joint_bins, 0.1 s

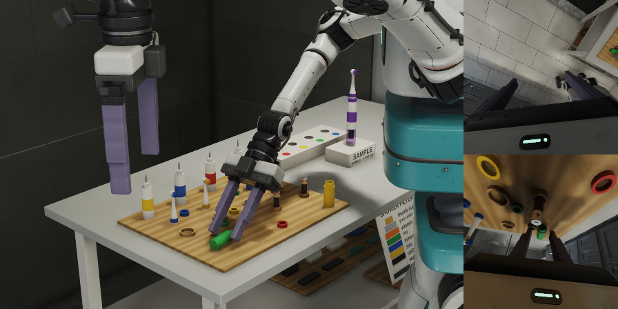R joints 63 50 -109 101 -120 12 1, 451 -94 35, 33 63 -71, -89 46 -1, 47. L joints -33 129 32 83 123 -87 13, 471 422 392, 0 0 -100, 0 -100 0, 128. Torso joints 388. Base. Camera 178 1340 769, 16 -92 -36, -99 -17 -2

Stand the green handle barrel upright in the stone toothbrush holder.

127 128 128 128 127 128 128 13 128 128 128 128 128 128 128 255 128 128 128 128
